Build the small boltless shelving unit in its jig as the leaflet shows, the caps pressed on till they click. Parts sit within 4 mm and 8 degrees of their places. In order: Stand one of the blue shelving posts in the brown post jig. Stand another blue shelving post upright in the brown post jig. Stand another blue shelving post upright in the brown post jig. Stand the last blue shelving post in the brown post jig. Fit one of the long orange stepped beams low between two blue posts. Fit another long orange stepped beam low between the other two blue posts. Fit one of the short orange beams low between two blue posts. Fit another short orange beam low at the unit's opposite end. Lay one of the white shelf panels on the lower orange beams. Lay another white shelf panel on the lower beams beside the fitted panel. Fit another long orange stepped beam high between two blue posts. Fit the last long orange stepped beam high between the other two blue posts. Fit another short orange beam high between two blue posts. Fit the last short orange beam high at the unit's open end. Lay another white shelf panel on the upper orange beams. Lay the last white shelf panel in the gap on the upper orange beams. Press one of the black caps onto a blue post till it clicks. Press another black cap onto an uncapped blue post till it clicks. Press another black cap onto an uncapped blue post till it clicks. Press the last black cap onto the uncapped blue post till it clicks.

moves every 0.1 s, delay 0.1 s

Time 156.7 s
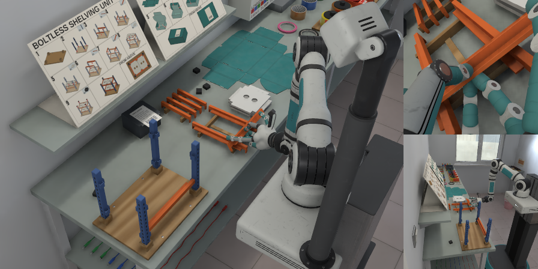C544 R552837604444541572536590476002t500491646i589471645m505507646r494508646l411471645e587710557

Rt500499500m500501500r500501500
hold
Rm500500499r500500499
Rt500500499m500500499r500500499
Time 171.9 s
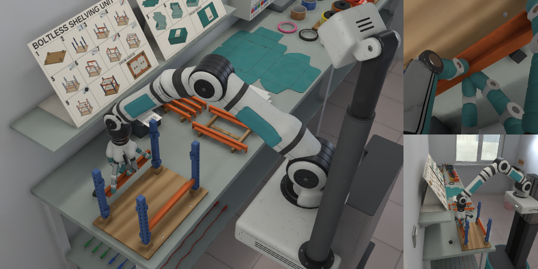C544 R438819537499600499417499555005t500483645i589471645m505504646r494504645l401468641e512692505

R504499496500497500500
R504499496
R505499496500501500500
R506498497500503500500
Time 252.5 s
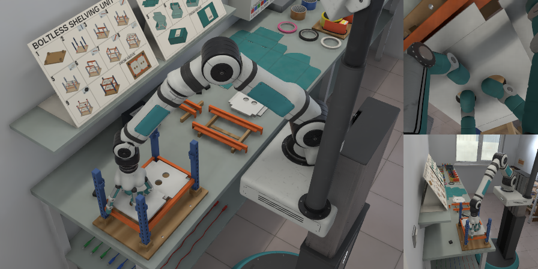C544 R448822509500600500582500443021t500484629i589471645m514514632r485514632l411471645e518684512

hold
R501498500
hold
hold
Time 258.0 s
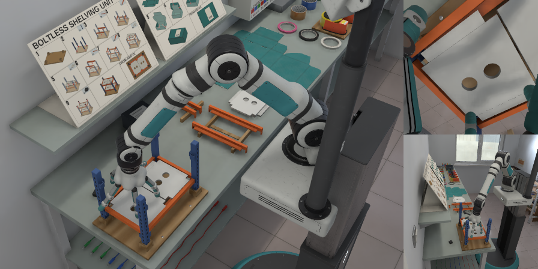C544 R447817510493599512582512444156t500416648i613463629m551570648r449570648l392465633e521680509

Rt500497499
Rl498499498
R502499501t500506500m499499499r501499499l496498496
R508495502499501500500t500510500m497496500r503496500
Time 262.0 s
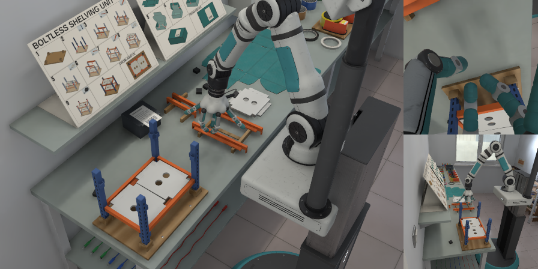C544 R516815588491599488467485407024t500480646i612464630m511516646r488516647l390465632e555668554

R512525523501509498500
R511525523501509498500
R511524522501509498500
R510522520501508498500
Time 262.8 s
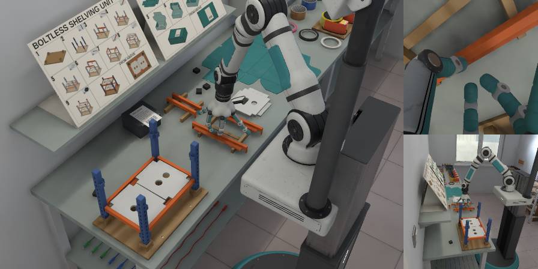C544 R523834605493599489446487417024t500480646i612464630m511516646r488516647l389464631e552682571

hold
hold
hold
hold
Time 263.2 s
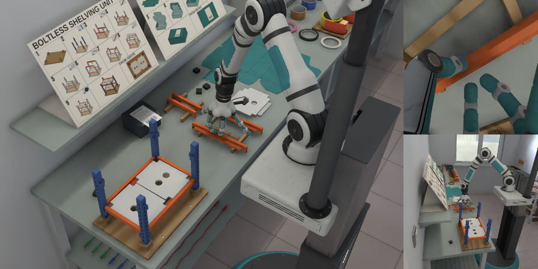C544 R524835606494599490445488417024t500480646i612464630m511516646r488516647l389464631e552683572

hold
R500499499
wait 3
R501505499
R501510499501501501500
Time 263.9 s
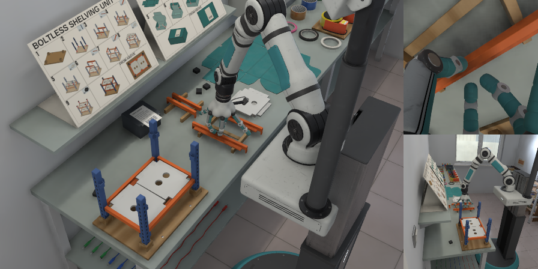C544 R523835606494599490445488417024t500480646i612464630m511516646r488516647l389464631e551683572

R501511499
R501509499500500500500
R501506500
R500503500
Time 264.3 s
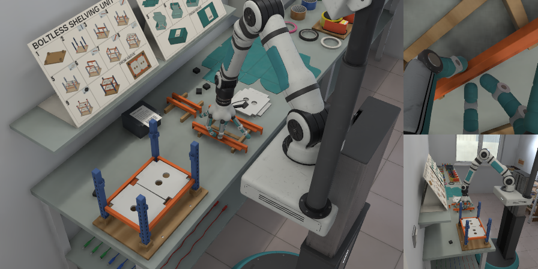C544 R524840605493599490445488417024t500480646i612464630m511516646r488516647l389464631e550686574

hold
R501500499
Rt500501500m500499500r501498500l498499498
Rt500504500m498496500r503496500
Rt500504500r503496500
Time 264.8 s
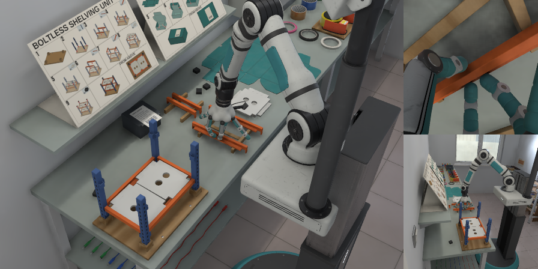C544 R524841606493599490445488417023t500480646i612464630m511516646r489516647l389464631e550686574

Rt500505500m497496500r503496500
Rt500505500m497496500r503495500
Rt500504500r503495500l498499498
Rt500499500m497496500r501499499
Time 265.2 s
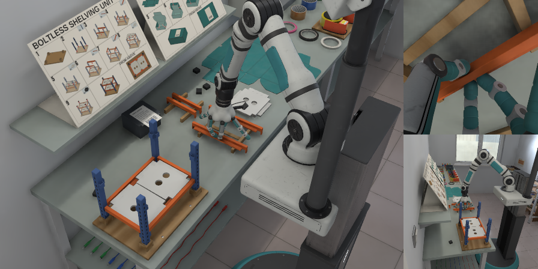C544 R524841606493599490445488417013t500486647i612464630m509512647r492511647l389464631e550686574

Rt500506496i500500499m497496497r504495496
Rt500517489i498500502m492488491r509487490l501500501
Rt500527481i495501504m487482484r514480484l505502504
Rt500528480i494502505m486481484r514479483l508503507
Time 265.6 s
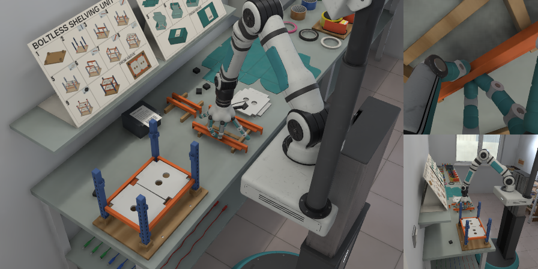C544 R524841606493599490445488417009t500487646i610464632m507510646r494510646l389464631e550686574

Ri493502505m487481484
Ri494502505l506502505
R500497500t500526481i494502504l506502505
R500495500i494502504
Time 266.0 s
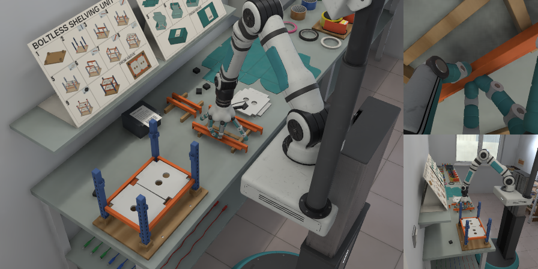C544 R524841606493599490445488417007t500488645i603466638m506510646r494510646l396466637e550686574

R501491499
R501488499i495502503m488480484
R501485500
R501485499i496502502r511478484
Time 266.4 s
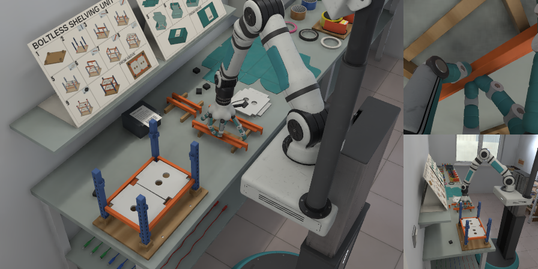C544 R523837606493599490445488417007t500488645i596469642m506510645r495510646l402468641e552683572

R501489499i496501502
hold
Ri496501502r511478483
hold
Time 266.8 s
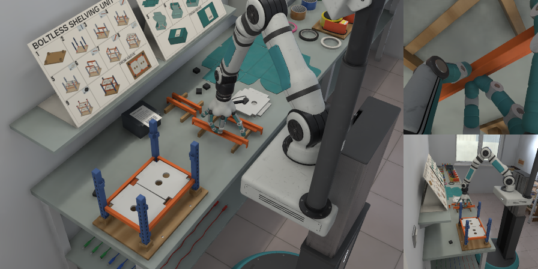C544 R524834605493599490445488417007t500488645i592470644m506510645r495510646l402468641e552681571

R499497499500499501500
R492487494500495501500
R484475488501491502500
R475463481501487503500
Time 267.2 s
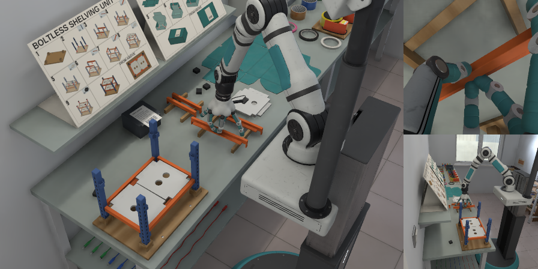C544 R522832605493599490447487416007t500488645i590471645m506510645r495510646l402468641e552680569

R470456477501484503500
R468452476502482503500m489479484r510478484
R468452476502482503500
R468453477501483504500
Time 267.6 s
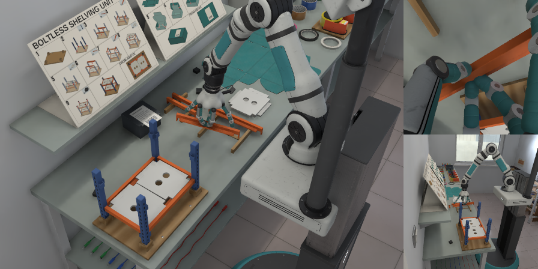C544 R508812594491599491471489405007t500488645i590471645m506510645r495510646l402468641e554667551

R468453477501483504500
R468453477501482504500m490479484
R467454476502482503500r509477484
R467455474502482503500
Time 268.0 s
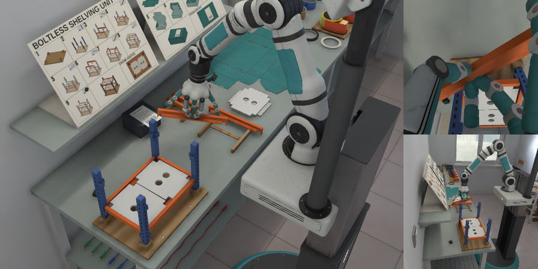C544 R494792584488599491498490401007t500488645i590471645m506510645r495510646l402468641e557661538

R466457472502481503500
R465463468502480501500
R463469464503479500500
R462475460503479499500
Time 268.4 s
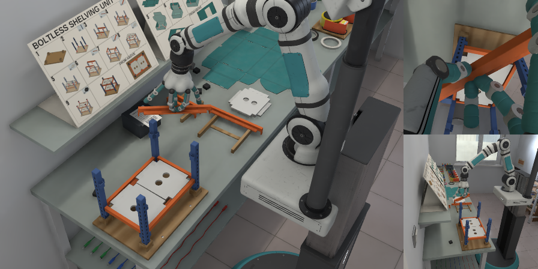C544 R478775571489599491526494404007t500488646i590471645m506509645r494509646l402468641e558658530

R461478458503478498500
R461481457502478498500
R461482457502478498500
R461483457502478497500m491478483r508477483
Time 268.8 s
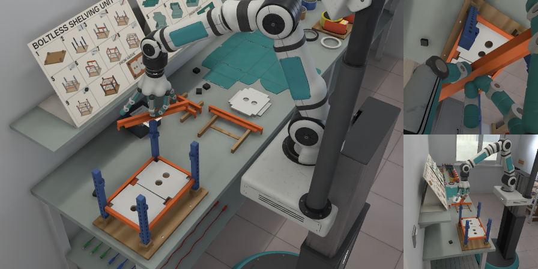C544 R461767553495600493556497417007t500488646i590471645m506509645r494509646l402468641e550660526

R462487458502478497500
R468499463501481498500
R475510471500485499500
R486520484500491499500
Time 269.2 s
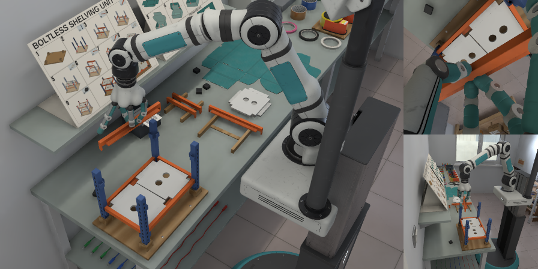C544 R446764536501600495578497438007t500488646i590471645m506509645r494509646l402468641e538666522

R496524495m492479484r507477484
R501516500
R502504501500500501500
hold
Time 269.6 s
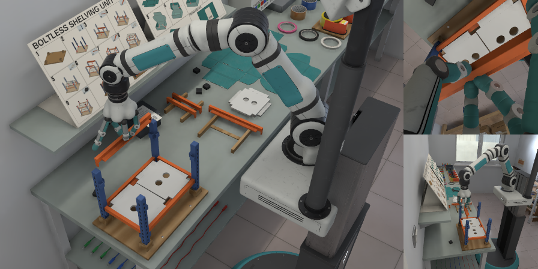C544 R443772533502600496581496442007t500488646i590471645m506509645r494509646l402468641e535669522

hold
R502499500
hold
R502499500500500501500
R503500500501499502500
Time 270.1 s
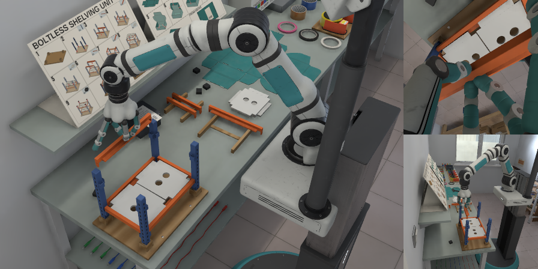C544 R443772533502600496581496442007t500488646i590471645m506509645r494509646l402468641e535668522

R503501500501499502500
R502503500t500527480m493479485r506477484
R502505500
R502505500
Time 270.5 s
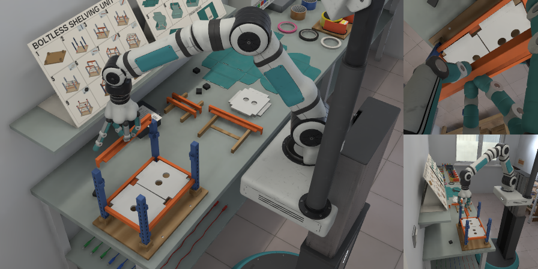C544 R444774533500600497582498443007t500488646i590471645m506509645r494509646l402468641e536668522

R502504500
R502504500
R502504500
R501504500
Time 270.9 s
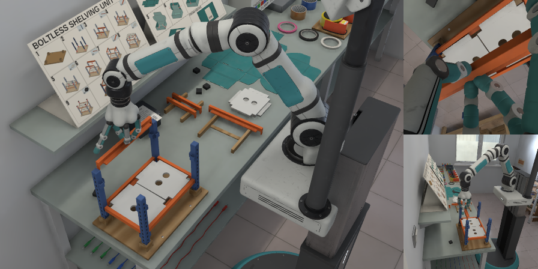C544 R444776533500600497582498443007t500488646i590471645m506509645r494509646l402468641e535669522

R501504501
R501505501
R502505500m494479486r505477485
R502504500
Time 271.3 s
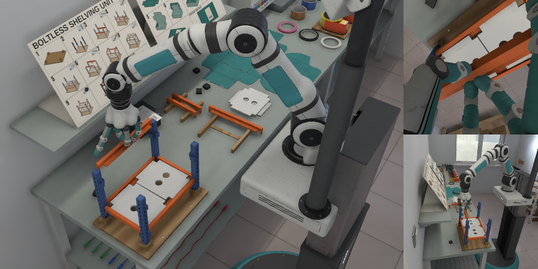C544 R443779533500600497582498443007t500488646i590471645m506509645r494509646l402468641e534669522

R502504500
R502504500
R502504500
R501504501
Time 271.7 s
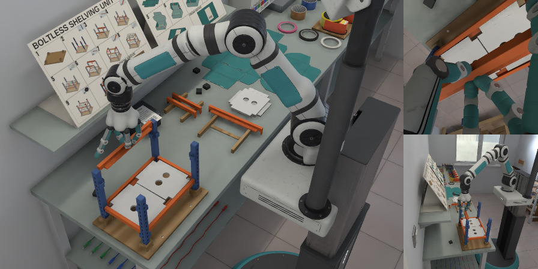C544 R444781533500600497582498443007t500488646i590471645m506509645r494509646l402468641e533670522

R501504501
R502504500
R502505500
R502505500
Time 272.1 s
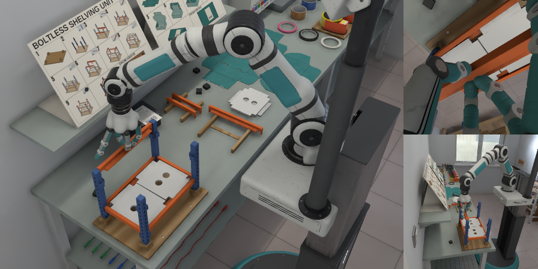C544 R443783533500600497582498443007t500488646i590471645m506509645r494509646l402468641e532671522

R502504500
R502504500t500527479m495479486r504477485
R502504500
R502505501
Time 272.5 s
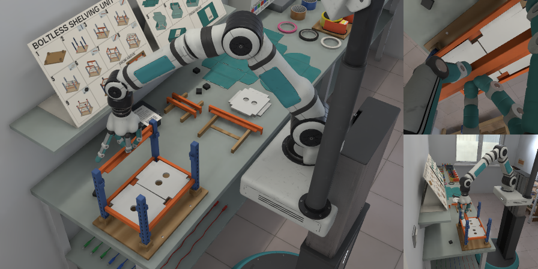C544 R444786533500600497582498443007t500488646i590471645m506509645r494509646l402468641e531672522

R501504501
R501504500
R501504500
R502505500
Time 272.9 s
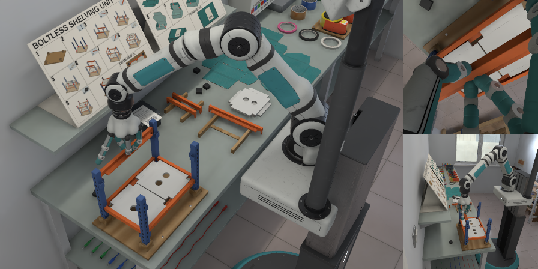C544 R443789533500600497582498443007t500488646i590471645m506509645r494509646l402468641e530672522

R502504500
R502504500m496479487r503477486
R502504500
hold
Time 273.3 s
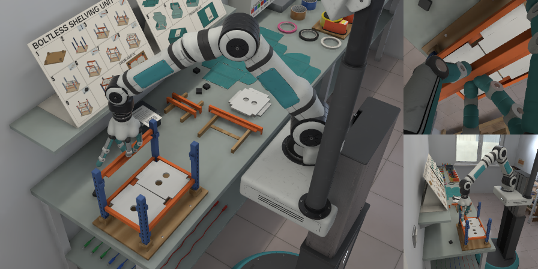C544 R444791533500600497582498443007t500487646i590471645m506509645r494509646l402468641e529673522

hold
R501499500
hold
hold
